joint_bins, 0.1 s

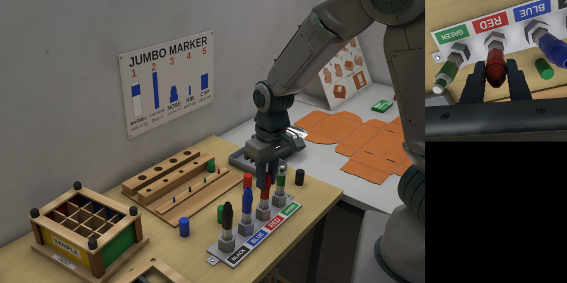R joints -32 19 -52 132 24 38 171, 401 -85 109, 0 0 -100, 48 88 0, 25. Torso joints 512. Camera 204 667 652, 36 -79 -49, -91 -41 0

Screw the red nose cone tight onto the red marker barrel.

128 128 128 128 128 128 128 90 128
